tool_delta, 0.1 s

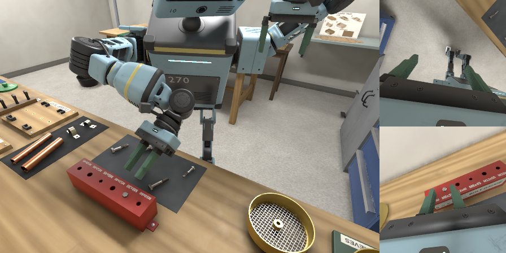R -127 378 342, -53 52 -67, -76 5 65, 34. L 280 151 624, 0 100 0, -100 0 8, 110. Base. Camera 504, 1 58 82, 100 -2 0

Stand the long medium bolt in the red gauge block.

R489504494499466505500 L500500501500500500500 B500500500
